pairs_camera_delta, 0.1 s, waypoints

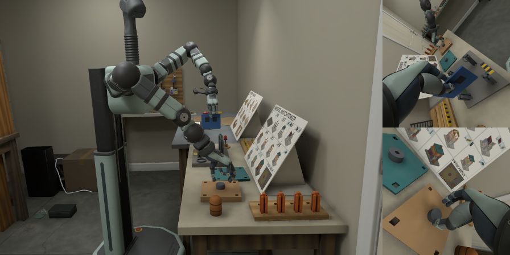R 112 185 1042, 3 97 23, 100 -2 -7, 44, tips 13 11 105, 20 67 106, 5 67 105, -8 33 56. L 102 -56 1476, 4 98 21, -7 -21 98, 0, tips 13 -31 105, 14 -44 106, 6 -37 60, -8 -34 53. Base. Camera 1267, -4 -98 -22

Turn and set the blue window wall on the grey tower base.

R: position x=+0 y=+1 z=-1 rotation rx=+0.0 ry=+0.0 rz=+0.0 grip=+1 thumb thumb_x=+0 thumb_y=+0 thumb_z=+0 index index_x=+0 index_y=+0 index_z=+0 middle middle_x=+0 middle_y=+1 middle_z=+0 ring ring_x=+0 ring_y=+0 ring_z=+0 | L: position x=-6 y=+14 z=+4 rotation rx=+0.5 ry=+2.3 rz=+0.9 thumb thumb_x=+0 thumb_y=-6 thumb_z=-2 index index_x=+1 index_y=+1 index_z=-1 middle middle_x=+0 middle_y=+1 middle_z=+0 ring ring_x=+0 ring_y=+0 ring_z=+0 | base forward=+0 left=+0 turn_left=+0.0
